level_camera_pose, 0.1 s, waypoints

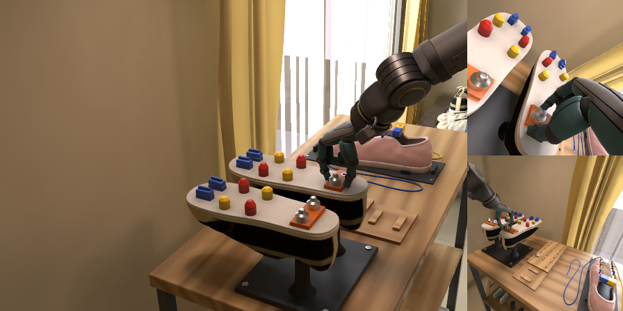R 152 434 826, 1 100 -1, -69 2 73, 16, tips 13 19 105, 13 59 105, 6 37 58. Base. Camera 612, -2 42 91, 100 6 0
R538608456501600499431502573016t500500500i500500500m500500500 B500500500

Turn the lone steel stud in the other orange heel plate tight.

R538608457500600500406500533016t499500500m500500504
